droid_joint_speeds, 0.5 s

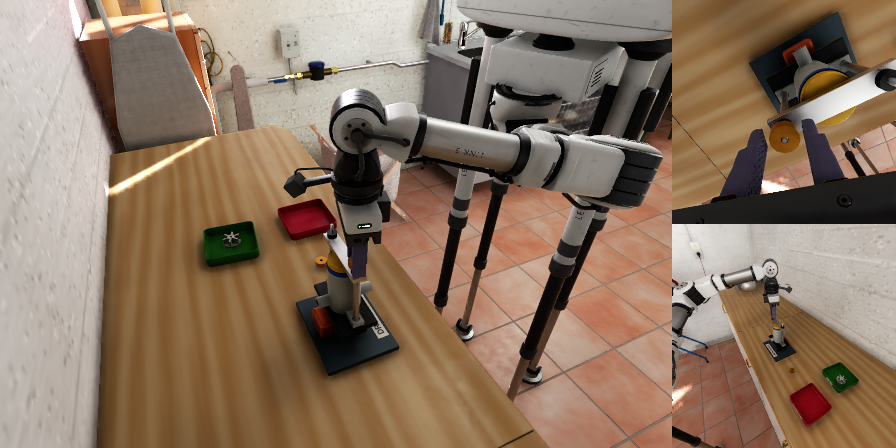R joints -47 106 77 92 73 103 -10, 757 -9 1138, 0 0 -100, -62 -79 0, 34. Torso joints 688. Base. Camera 1114 306 1561, -57 -57 -60, -70 72 -2

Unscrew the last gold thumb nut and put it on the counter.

[-0.01, 0.02, 0.01, 0.01, -0.01, -0.02, 2.08, 0.69, -0.001, 0.000, 0.000, 0.000]
